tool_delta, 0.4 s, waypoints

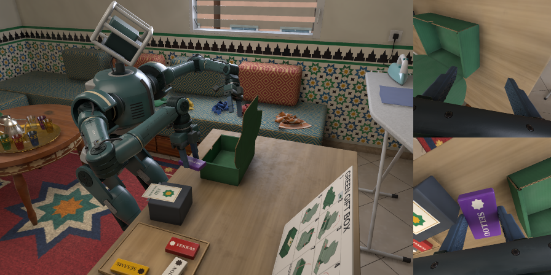R -68 603 959, 18 98 -11, 54 0 84, 50. L 122 583 1344, 7 76 -64, 50 53 68, 80. Base. Camera 725, -1 47 88, 100 2 0

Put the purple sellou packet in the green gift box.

R474653503497500485497 L499500499500500500500 B500500500
